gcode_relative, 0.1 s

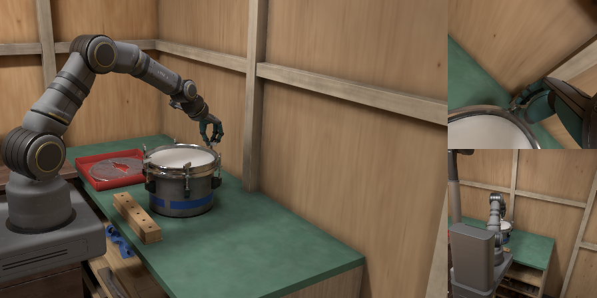R 609 187 177, 4 9 -100, 100 5 4, 6, tips 10 31 103, 19 47 103, 6 54 104. Base. Camera -92 -998 618, 51 80 -32, 85 -53 2

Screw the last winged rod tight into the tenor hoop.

G91 G1 X0.2 Y-0.5 Z0.4 A0.0 B0.0 C-1.4 S5.4
M100 (thumb) -0.6 -1.9 0.3
M100 (index) 0.2 1.5 0.7
M100 (middle) 0.1 1.6 0.2
